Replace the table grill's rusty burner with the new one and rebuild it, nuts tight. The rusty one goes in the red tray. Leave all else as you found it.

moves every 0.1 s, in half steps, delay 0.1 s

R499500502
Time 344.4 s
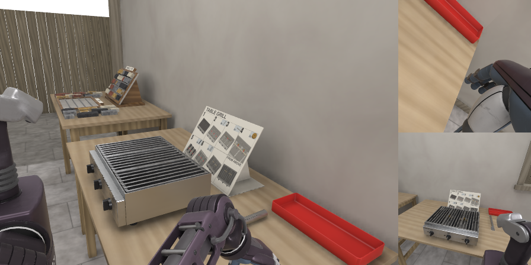C519 R527614354500600500590500544080t513490603i518589604m503590605r489590602l476588586e474580285

R499498502
R499492502e498494499
R499484502e498486499
R499476502e499478497
R499470502e501472498
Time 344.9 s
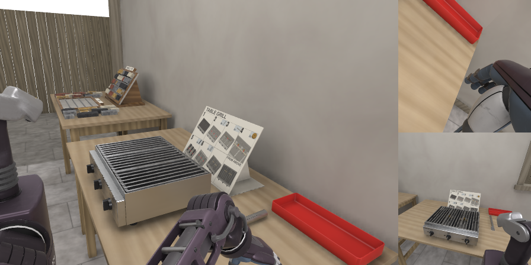C519 R527612354500600500590500544080t513490603i518589604m503590605r489590602l476588586e474579285

R497464501e499464497
R497458501e498458499
R499450502e500456500
R499442502e500454500
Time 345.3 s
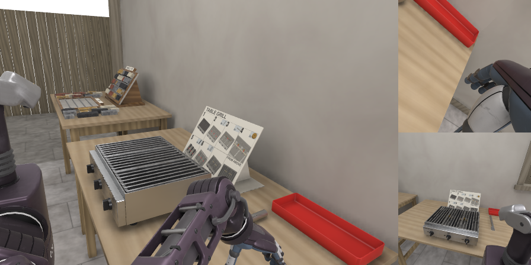C519 R527605354500600500590500544080t513490603i518589604m503590605r489590602l476588586e474571284

R499442502e500452500
R499448502e500452500
R499450502e498452499
R499456502e498456499
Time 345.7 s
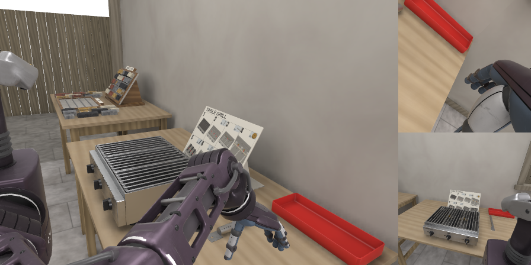C519 R527593354500600500590500544080t513490603i518589604m503590605r489590602l476588586e474559285

R497458501e498460499
R497460501e499462497
R499456502e501458498
R499454502e500456500
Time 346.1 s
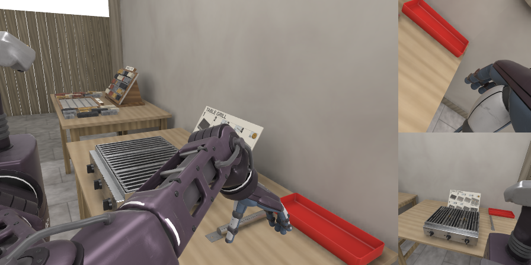C519 R527585354500600500590500544080t513490603i518589604m503590605r489590602l476588586e474552285

R499454502e500456500
R498454503e498456499
R499458502e498460499
R499462502e499464497
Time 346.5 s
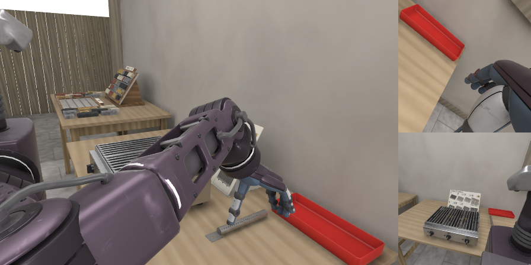C519 R527576354500600500590500544080t513490603i518589604m503590605r489590602l476588586e474543285

R497460501e501462498
R497454501e499456497
R499450502e498454499
R498456503e500458500
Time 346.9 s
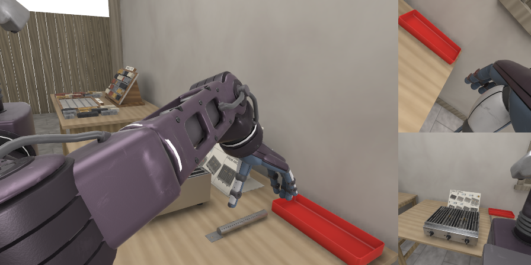C519 R527567353500600500590500544080t513490603i518589604m503590605r489590602l476588586e474534285

R498456503e500458500
R499458502e499458497
R499454502e498456499
R497456501e498460499
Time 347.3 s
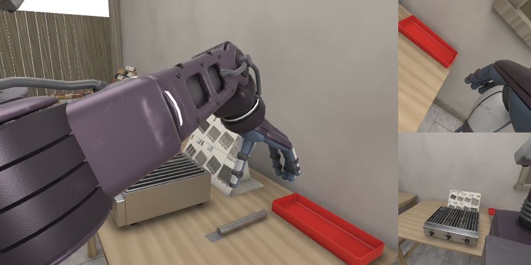C519 R527558354500600500590500544080t513490603i518589604m503590605r489590602l476588586e474525285

R499458502e498462499
R499464502e501466498
R499460502e501462498
R497454501e498456499
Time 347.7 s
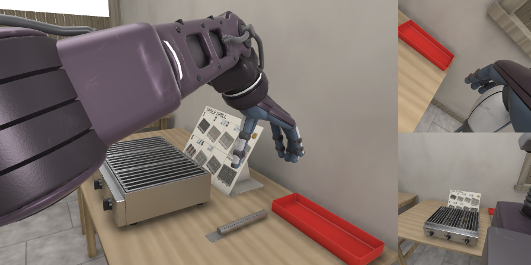C519 R527550354500600500590500544080t513490603i518589604m503590605r489590602l476588586e474517285

R496456502e498458499
R498458503e500462500
R499462502e501464498
R499458502e499460497
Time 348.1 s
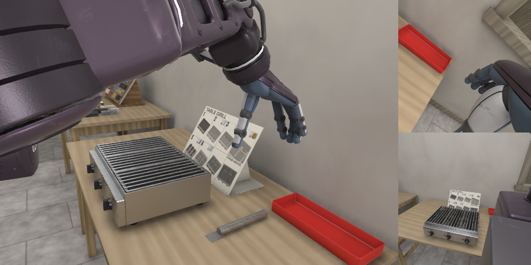C519 R527541354500600500590500544080t513490603i518589604m503590605r489590602l476588586e474508285

R499454502e498456499
R498456503e498458499
R498460503e498462499
R499462502e499466497
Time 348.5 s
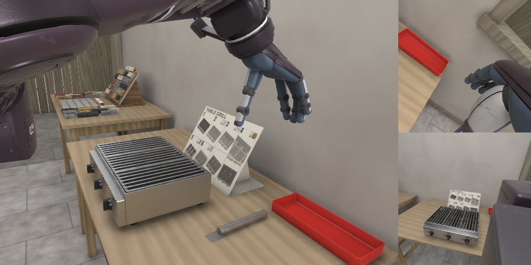C519 R527532354500600500590500544080t513490603i518589604m503590605r489590602l476588586e474499285

R499464502e499464497
R497472501e499466497
R497478501e499474497
R499486502e499486497
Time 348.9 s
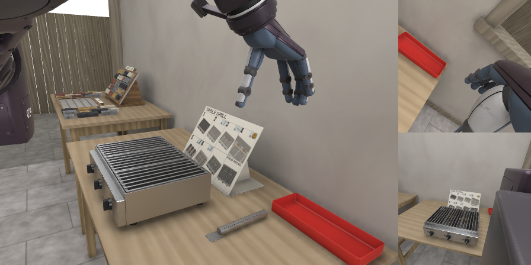C519 R527525354500600500590500544080t513490603i518589604m503590605r489590602l476588586e474492285

R498492503
hold
hold
hold
hold
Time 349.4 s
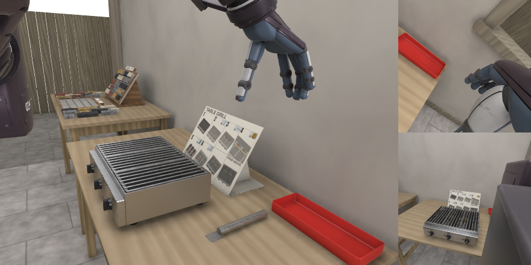C519 R527524354500600500590500544080t513490603i518589604m503590605r489590602l476588586e474490285

B501504500
B502510501
B503517501
B504524502
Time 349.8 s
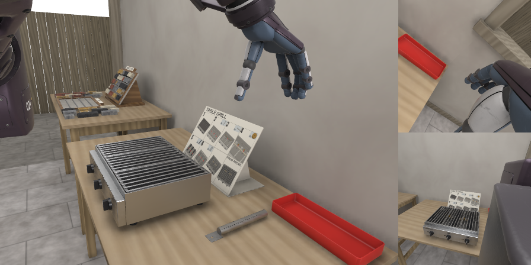C519 R527524356500600500590500544080t513490603i518589604m503590605r489590602l476588586e474490287

B505531502
B506537503
R499500502 B508543503
B509548504
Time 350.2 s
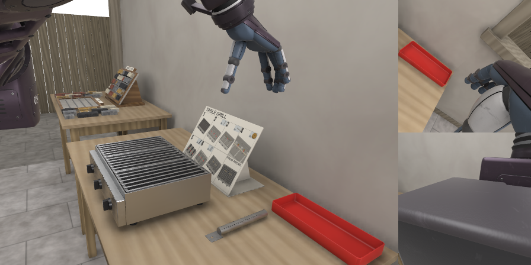C519 R522523371500600500589500545080t513490603i518589604m503590605r489590602l476588586e471489300

B509553504
B510558504
B511562504
B511565505
